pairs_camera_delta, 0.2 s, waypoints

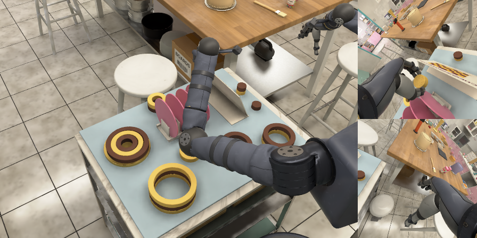R 530 -308 1456, 0 68 74, -31 -70 64, 96, tips 15 -12 123, 21 106 124, 4 106 125, -13 107 122, -28 104 102. L 106 -188 1381, 0 64 77, 5 77 -64, 34, tips 15 -21 124, 24 -70 125, 6 -70 125, -10 -41 62, -21 -40 55. Base. Camera 1128, 0 -67 -74

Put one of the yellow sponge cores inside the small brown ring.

R: position x=+0 y=+0 z=+0 thumb thumb_x=+0 thumb_y=+0 thumb_z=+0 | L: position x=-44 y=+19 z=-24 rotation rx=+0.0 ry=+0.7 rz=+0.7 grip=-15 thumb thumb_x=-1 thumb_y=-4 thumb_z=+0 index index_x=+0 index_y=+1 index_z=+0 middle middle_x=+0 middle_y=+2 middle_z=-1 ring ring_x=+0 ring_y=+0 ring_z=-1 little little_x=+1 little_y=+0 little_z=+0 | base forward=+0 left=+0 turn_left=+0.0
